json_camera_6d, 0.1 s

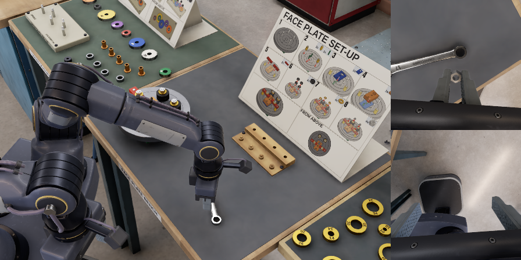R -190 233 813, 1 71 71, -35 66 -66, 110. L 33 182 1196, 1 71 70, -16 70 -70, 15. Base. Camera 1046, -1 -71 -70
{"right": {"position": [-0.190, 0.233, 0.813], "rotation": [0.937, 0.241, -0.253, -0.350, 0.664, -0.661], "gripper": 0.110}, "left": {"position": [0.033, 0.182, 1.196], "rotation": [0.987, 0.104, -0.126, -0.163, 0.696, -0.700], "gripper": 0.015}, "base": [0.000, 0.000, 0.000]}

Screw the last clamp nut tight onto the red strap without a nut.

{"right": {"position": [-0.190, 0.233, 0.813], "rotation": [0.937, 0.240, -0.255, -0.350, 0.663, -0.662], "gripper": 0.110}, "left": {"position": [0.016, 0.151, 1.214], "rotation": [0.986, -0.128, 0.109, 0.167, 0.693, -0.701], "gripper": 0.000}, "base": [0.000, 0.000, 0.000]}
